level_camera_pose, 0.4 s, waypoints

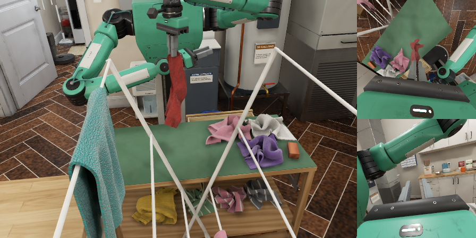R 113 401 1207, 94 -21 27, 27 0 -96, 30. L -32 320 951, -3 100 -1, -66 -2 75, 3. Base. Camera 1531, -2 53 85, 100 4 0
R528600552594479527527500404030 L492580488497600499434498575003 B500500500

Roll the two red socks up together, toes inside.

L506574495494600499444498583003
